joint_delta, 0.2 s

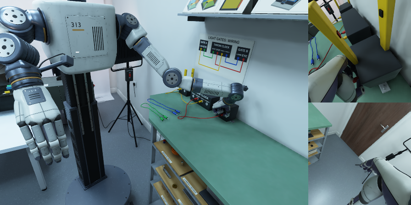R joints 40 65 -41 136 -135 84 -122, 455 -254 261, 0 0 -100, 100 0 0, 96, tips 15 -12 123, 21 106 124, 4 106 125, -13 107 122, -28 104 102. L joints 42 19 34 42 -39 -97 137, 485 609 29, 19 21 -96, 97 -18 15, 0, tips 17 -36 105, 19 -57 107, 7 -45 63, -11 -43 56, -22 -42 51. Torso joints 843. Base. Camera 860 -307 546, -65 61 -45, 67 74 5

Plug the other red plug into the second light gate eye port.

R504493497499497508500500 L530525499435498526516500t504483490i504517489m500500500r500500500l500500500 B500500500
